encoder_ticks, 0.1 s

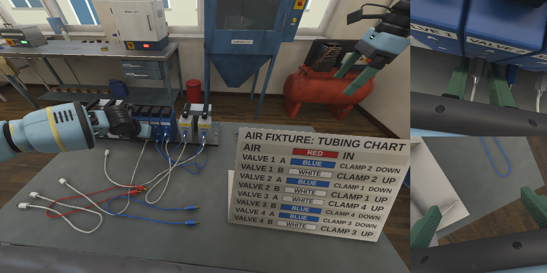R joints 132 35 -93 45 105 -104 -60, 621 -363 1190, 6 17 -98, 95 -31 0, 110. L joints 107 52 -102 97 60 -56 57, 611 305 914, 52 0 -86, 0 -100 0, 27. Torso joints 453. Base. Head 5 44. Camera 167 7 1372, 72 6 -69, 9 -100 0
3551,2447,989,2554,3243,869,1368,110,3270,2642,889,3151,2728,1415,2692,27,453,0,0,2048,2104,2549

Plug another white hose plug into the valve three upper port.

3551,2448,989,2557,3243,869,1370,110,3276,2649,892,3165,2730,1404,2694,27,453,0,0,2048,2106,2548
